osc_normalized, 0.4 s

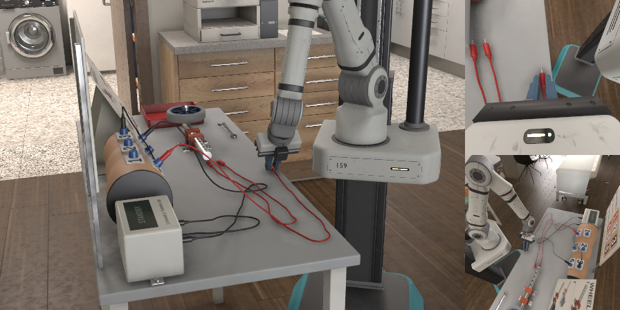R 246 -223 16, -49 -27 -83, -47 88 0, 11. Base. Camera 1863 97 624, -91 -24 -33, -25 97 -3

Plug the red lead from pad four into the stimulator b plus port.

[0.127, -0.011, 0.171, 0.003, 0.010, 0.089, 1.00, 0.000, 0.000, 0.000]
